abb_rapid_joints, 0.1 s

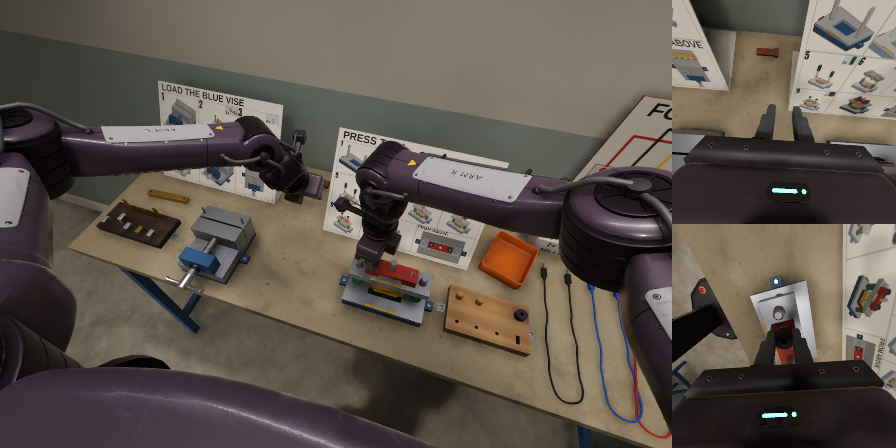R joints 87 -7 -114 61 -68 8 -100, 500 63 995, 0 -1 -100, 99 -16 0, 23. L joints 83 53 -104 94 -43 -26 -57, 616 261 1042, 54 0 -84, 0 -100 0, 23. Torso joints 911. Base. Camera 129 27 1614, 57 19 -80, 32 -95 0
T_ROB_R: MoveAbsJ [86.7,-7.0,-114.4,61.4,-67.5,8.2,-99.9], vmax, fine, tool0;
T_ROB_R: g_MoveTo 23.3;
T_ROB_L: MoveAbsJ [83.1,53.1,-104.3,94.1,-43.0,-26.0,-57.2], vmax, fine, tool0;
T_ROB_L: g_MoveTo 23.5;
Set_torso [910.8];
Set_base [0.0,0.0,0.0];

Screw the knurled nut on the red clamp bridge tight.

T_ROB_R: MoveAbsJ [83.8,-6.0,-108.9,60.1,-71.1,3.2,-77.4], vmax, fine, tool0;
T_ROB_R: g_MoveTo 0.0;
T_ROB_L: MoveAbsJ [83.0,53.1,-104.3,94.2,-42.9,-26.0,-57.2], vmax, fine, tool0;
